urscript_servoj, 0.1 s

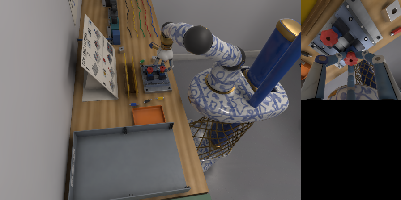R joints -30 54 -80 134 68 60 68, 329 -179 86, 0 0 -100, -96 -30 0, 28, tips 0 -22 145, 19 11 146, -19 12 146. Torso joints 591. Base. Camera 607 651 910, -16 -59 -79, -98 17 7
servoj([-0.5254, 0.9420, -1.3983, 2.3346, 1.1826, 1.0433, 1.1942])
rq_move(204)
set_thumb([0.000, -0.022, 0.145])
set_index([0.019, 0.011, 0.146])
set_middle([-0.019, 0.012, 0.146])
set_torso([0.591])
set_base([0.000, 0.000, 0.0000])

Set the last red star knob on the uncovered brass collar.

servoj([-0.5373, 1.0056, -1.4257, 2.3321, 1.2260, 1.0980, 1.5420])
rq_move(231)
set_thumb([0.000, -0.001, 0.135])
set_index([-0.008, -0.004, 0.129])
set_middle([0.006, -0.005, 0.130])
set_base([0.000, 0.000, 0.0002])
